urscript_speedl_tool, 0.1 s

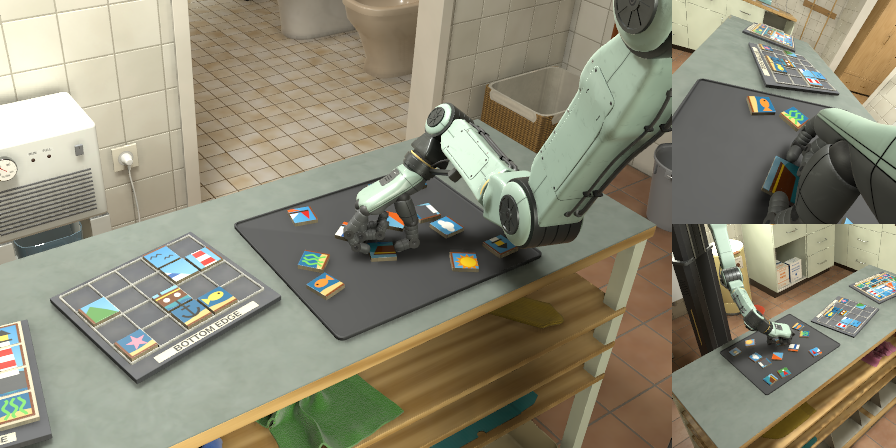R 119 883 1192, 4 97 -24, -99 1 -13, 27, tips 22 24 129, 22 88 130, 8 52 89, -13 48 79. Base. Camera 891, 2 57 82, 100 -4 0

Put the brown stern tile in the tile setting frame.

speedl(in_tool([0.000, 0.000, 0.000, 0.00, 0.00, 0.00]), a=5)
rq_move(208)
set_thumb([0.010, -0.006, 0.001])
set_index([0.000, 0.000, 0.000])
set_middle([0.000, 0.000, 0.000])
set_ring([0.000, 0.000, 0.000])
set_base([0.000, 0.000, 0.00])
